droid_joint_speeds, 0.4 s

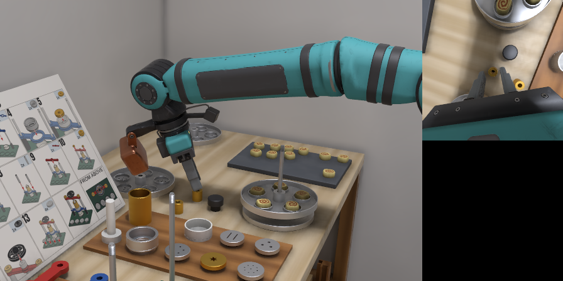R joints 24 18 84 -11 95 -32, 693 -330 47, -35 -5 -94, -14 99 0, 32. Camera 624 743 536, 3 -94 -35, -100 -4 2

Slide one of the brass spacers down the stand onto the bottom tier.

[0.00, 0.01, 0.02, 0.00, -0.03, 0.01, 0.71]
